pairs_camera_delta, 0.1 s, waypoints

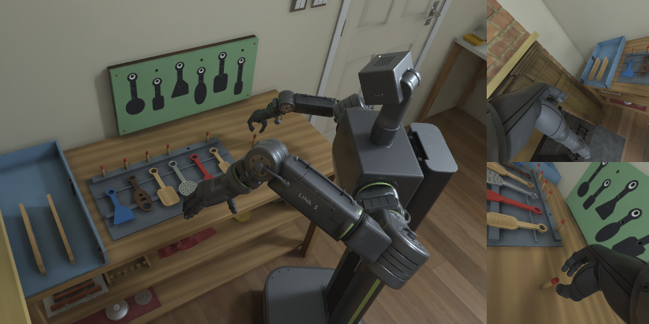R 57 -137 1787, -10 69 72, -94 -29 15, 22, tips 13 22 104, 20 57 105, 5 56 105, -8 34 56, -18 33 50. L -70 102 914, -10 69 71, 100 6 7, 81, tips 13 10 103, 18 -89 104, 3 -90 105, -11 -90 102, -24 -88 86. Base. Camera 1276, 10 -69 -71

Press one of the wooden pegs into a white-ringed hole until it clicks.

R: position x=-1 y=+0 z=+1 rotation rx=+0.5 ry=-0.4 rz=-0.2 grip=+1 thumb thumb_x=+0 thumb_y=-1 thumb_z=+0 index index_x=+0 index_y=+1 index_z=+0 middle middle_x=+0 middle_y=+0 middle_z=+0 ring ring_x=+0 ring_y=+0 ring_z=+0 little little_x=+0 little_y=+0 little_z=+0 | L: position x=+0 y=+0 z=+0 rotation rx=+0.0 ry=+0.0 rz=+0.0 | base forward=+0 left=+0 turn_left=+0.0
